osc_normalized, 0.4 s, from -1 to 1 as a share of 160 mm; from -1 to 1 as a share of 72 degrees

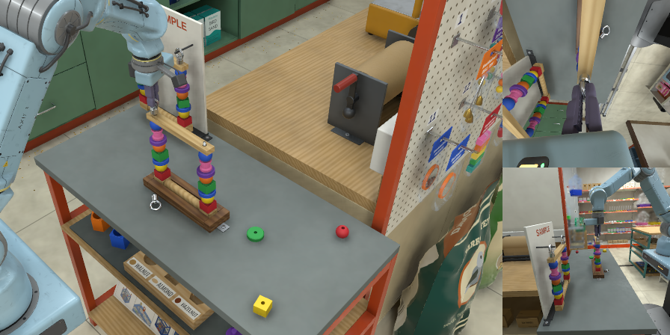R 557 106 271, 0 0 -100, -94 -33 0, 5. Camera -66 -765 963, 57 51 -65, 68 -73 2

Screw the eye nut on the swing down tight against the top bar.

[0.003, 0.024, 0.000, -0.001, -0.002, -0.622, 0.99]
